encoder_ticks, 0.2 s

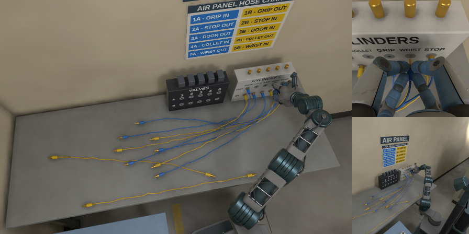R joints -1 62 33 56 -51 44 136, 675 -379 133, 72 -13 -68, -60 -61 -51, 14, tips 0 -15 157, 15 0 157, 0 17 158, -17 0 158. Torso joints 382. Base. Camera 176 332 1226, 43 -16 -89, -33 -94 1
2037,2748,2426,2687,1471,2545,3591,14,0,-15,157,15,0,157,0,17,158,-17,0,158,382,0,0,2048

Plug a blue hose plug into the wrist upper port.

2061,2718,2436,2669,1459,2548,3597,0,0,-15,157,15,0,157,0,-8,143,8,0,144,382,0,0,2048
